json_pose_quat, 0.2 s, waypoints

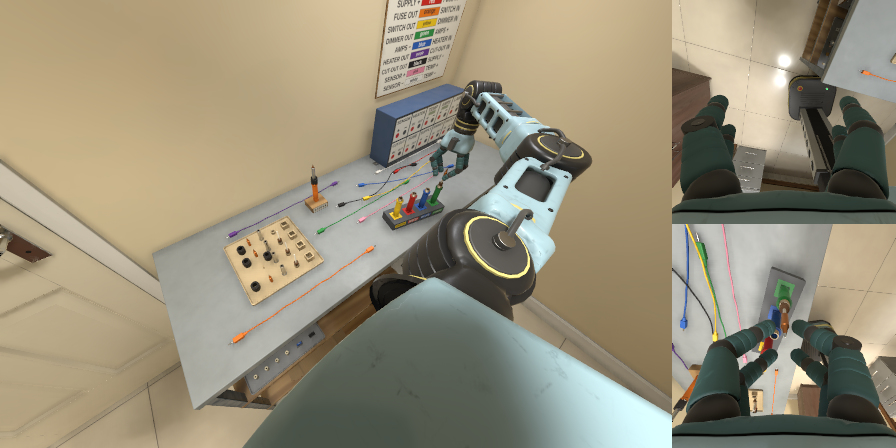R 196 -740 179, 1 12 -99, -99 14 1, 16, tips 19 -16 130, 19 16 131, -19 15 130, -19 -15 130. L 391 268 328, 0 0 -100, 0 -100 0, 112, tips 19 66 131, 19 -66 131, -19 -66 131, -19 66 131. Base. Head -52 50. Camera 100 -63 620, 40 -51 -76, -78 -62 0
{"right": {"position": [0.196, -0.740, 0.179], "rotation": [0.043, -0.653, 0.755, 0.042], "gripper": 0.016, "thumb": [0.019, -0.016, 0.130], "index": [0.019, 0.016, 0.131], "middle": [-0.019, 0.015, 0.130], "ring": [-0.019, -0.015, 0.130]}, "left": {"position": [0.391, 0.268, 0.328], "rotation": [0.000, -1.000, 0.000, 0.001], "gripper": 0.112, "thumb": [0.019, 0.066, 0.131], "index": [0.019, -0.066, 0.131], "middle": [-0.019, -0.066, 0.131], "ring": [-0.019, 0.066, 0.131]}, "base": [0.000, 0.000, 0.000], "head": [-0.901, 0.864]}

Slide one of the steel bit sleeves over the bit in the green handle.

{"right": {"position": [0.198, -0.735, 0.200], "rotation": [0.044, -0.649, 0.758, 0.042], "gripper": 0.020, "thumb": [0.019, -0.018, 0.131], "index": [0.019, 0.018, 0.131], "middle": [-0.019, 0.018, 0.131], "ring": [-0.019, -0.018, 0.131]}, "head": [-0.899, 0.865]}
